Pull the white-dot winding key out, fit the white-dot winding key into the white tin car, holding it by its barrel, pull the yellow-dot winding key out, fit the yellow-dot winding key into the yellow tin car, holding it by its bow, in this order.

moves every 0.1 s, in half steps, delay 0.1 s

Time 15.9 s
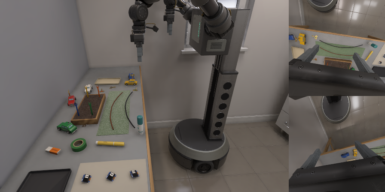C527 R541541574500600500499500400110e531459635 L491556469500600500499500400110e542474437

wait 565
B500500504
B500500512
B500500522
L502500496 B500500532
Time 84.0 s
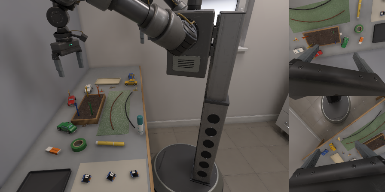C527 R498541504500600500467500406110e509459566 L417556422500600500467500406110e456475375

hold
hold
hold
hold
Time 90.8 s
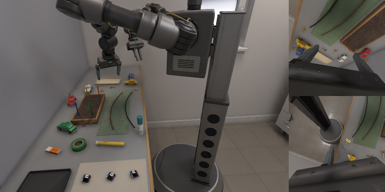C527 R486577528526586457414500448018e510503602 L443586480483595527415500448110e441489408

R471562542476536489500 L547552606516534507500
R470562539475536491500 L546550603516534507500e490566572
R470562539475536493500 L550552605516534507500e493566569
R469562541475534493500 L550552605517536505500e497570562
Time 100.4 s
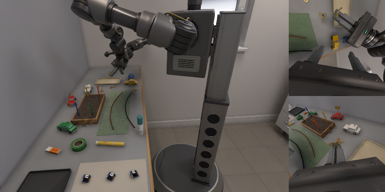C527 R431602525445556438425500566005e519550607 L458587517503585552526449582071e443492433

R417500474500542500500 L406502417487534525500e487502424
R417500474500544500500 L402502415489534526500e486512417
R417500474500544500500 L399502416491534526500e491510426
R419500475502544501500 L397502415492534527500e491520422
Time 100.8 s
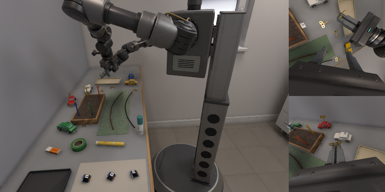C527 R415602520430556455446500584005e510554597 L440587502499589545551461577064e441491419

R418502477502544501500 L397502415493534530500e496516426
R421512476502542501500 L397502415495534531500e496526420
R425524478500542500500 L397500417498532530500e500522426
R438532481502534501500 L397500417499532528500e502530422
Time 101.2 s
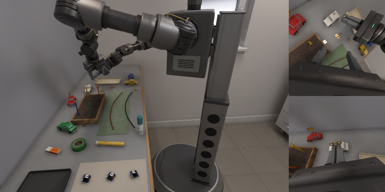C527 R400604516421556476471500596005e500557583 L420588486492590543573476564064e439495405

R454532486502526501500 L398500418500530529500e505530425
R475522493 L398500418504530530500
L400502421507530529500e508536433
R499500502500502500500 L404522425508528526500e505550443
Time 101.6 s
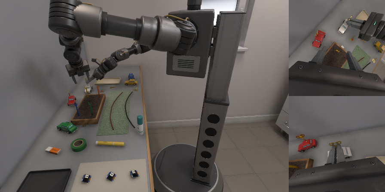C527 R392608513418556488485500599005e494560570 L401588471485587547587489548064e440500390

L415548434508524521500e501564459
L439584451506518516500e495574482
L461602470504510511500e492574499
L484600486
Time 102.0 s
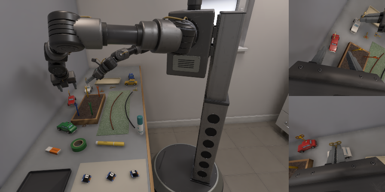C527 R392608514418556488486500599005e494560570 L386598459482583553594499534064e440511382

R502500501 L496576498
L503544503
hold
hold
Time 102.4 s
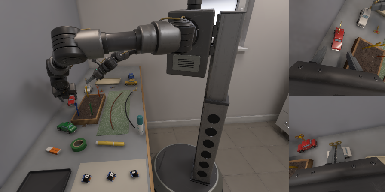C527 R392609514418556488486500599005e494560569 L385612458481582554594500533064e439521384

hold
hold
hold
R499498502 L499498502
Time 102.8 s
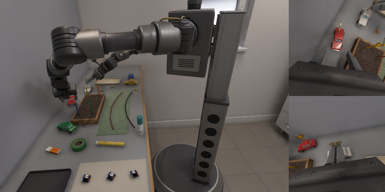C527 R392609514418556488486500599005e494560569 L385611458481582554594500533064e439521384

hold
hold
R502500501
hold
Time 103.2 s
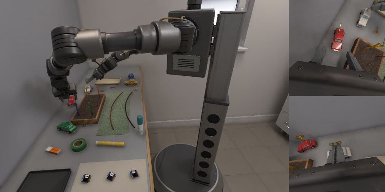C527 R392608514418556488486500599005e494560569 L385611459481582554594500533064e439521384

hold
hold
hold
hold
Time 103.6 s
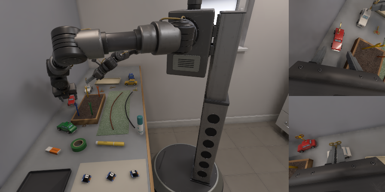C527 R392608514418556488486500599005e494560570 L385611459481582554594500533064e439521384

hold
hold
hold
hold
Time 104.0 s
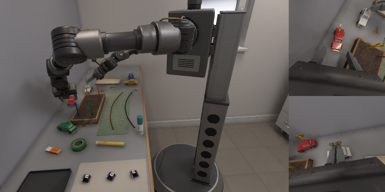C527 R392608514418556488486500599005e494560570 L385611459481582554594500533064e439521384

hold
hold
hold
hold
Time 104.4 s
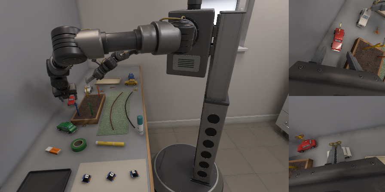C527 R392608514418556488486500599005e494560570 L385611459481582554594500533064e439521384

hold
hold
hold
hold
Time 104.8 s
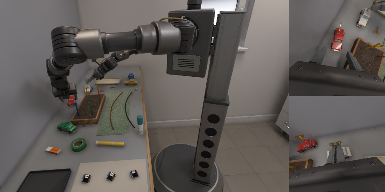C527 R392608514418556488486500599005e494560570 L385611459481582554594500533064e439521384

hold
hold
hold
hold
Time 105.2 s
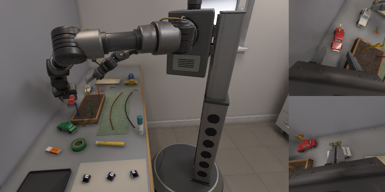C527 R392608514418556488486500599005e494560570 L385611459481582554594500533064e439521384

hold
hold
hold
hold
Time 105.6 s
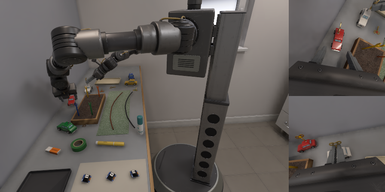C527 R392608514418556488486500599005e494560570 L385611459481582554594500533064e439521384

hold
hold
hold
hold
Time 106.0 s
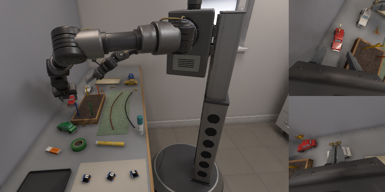C527 R392608514418556488486500599005e494560570 L385611459481582554594500533064e439521384

hold
hold
hold
hold
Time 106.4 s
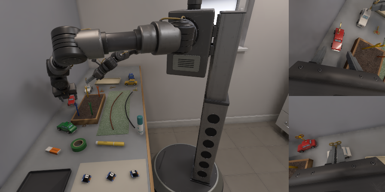C527 R392608514418556488486500599005e494560570 L385611459481582554594500533064e439521384

hold
hold
hold
hold
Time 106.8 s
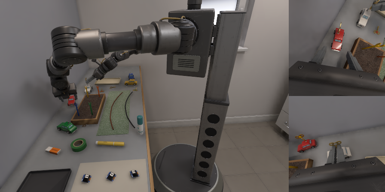C527 R392608514418556488486500599005e494560570 L385611459481582554594500533064e439521384

hold
hold
hold
hold
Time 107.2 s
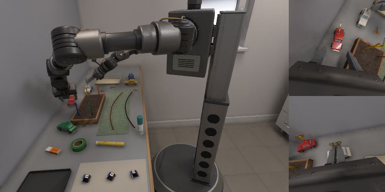C527 R392608514418556488486500599005e494560570 L385611459481582554594500533064e439521384

hold
hold
hold
hold
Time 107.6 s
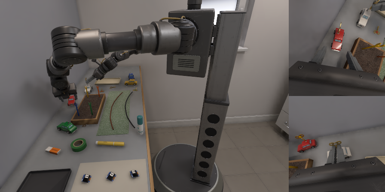C527 R392608514418556488486500599005e494560570 L385611459481582554594500533064e439521384

hold
hold
hold
hold
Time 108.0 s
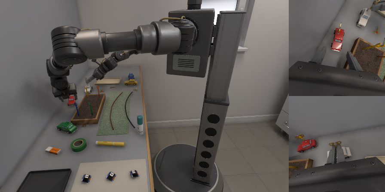C527 R392608514418556488486500599005e494560570 L385611459481582554594500533064e439521384

hold
hold
hold
hold
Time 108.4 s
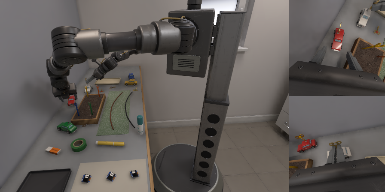C527 R392608514418556488486500599005e494560570 L385611459481582554594500533064e439521384

hold
hold
hold
hold
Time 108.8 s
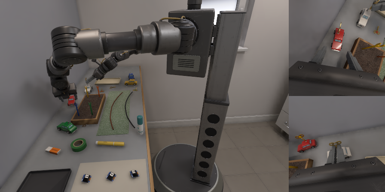C527 R392608514418556488486500599005e494560570 L385611459481582554594500533064e439521384

hold
hold
hold
R496502509
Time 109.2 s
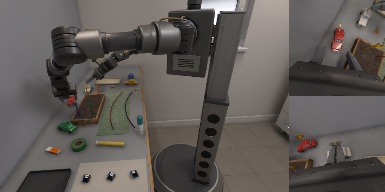C527 R392608514418556488486500599005e494560570 L385611459481582554594500533064e439521384

R492504518
R494506519
R498506510
R499506502
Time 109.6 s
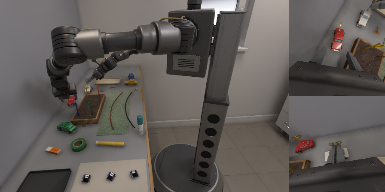C527 R391609517418556488486500599005e494560570 L385611459481582554594500533064e439521384

R500506500
R500508500
R502508501
R500510500
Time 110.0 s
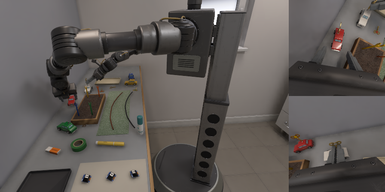C527 R391611517418556488486500599005e494560570 L385611459481582554594500533064e439521384

R500512500500498500500
R500512500
R500512500
hold
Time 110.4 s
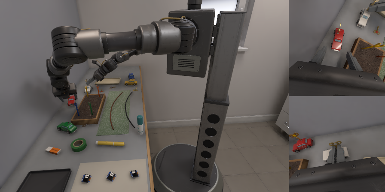C527 R391612517418556488485500599005e495561570 L385611459481582554594500533064e439521384

R502504501
R502500501
R502498501
R500494500
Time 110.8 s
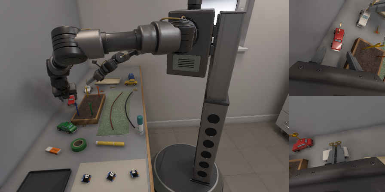C527 R391612517418556488485500599005e495561570 L385611459481582554594500533064e439521384

R500492500
hold
hold
hold
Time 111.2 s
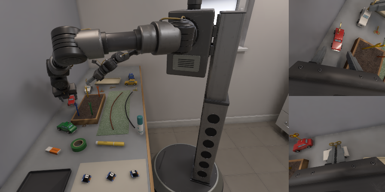C527 R391612517418556488485500599005e495561570 L385611459481582554594500533064e439521384

hold
hold
hold
hold
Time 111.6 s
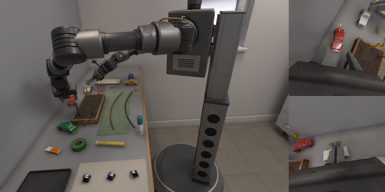C527 R391612517418556488485500599005e495561570 L385611459481582554594500533064e439521384

hold
hold
hold
hold
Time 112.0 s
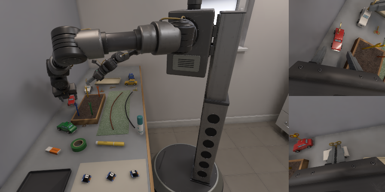C527 R391612517418556488485500599005e495561570 L385611459481582554594500533064e439521384

hold
R500502500
R500506500
R500508500
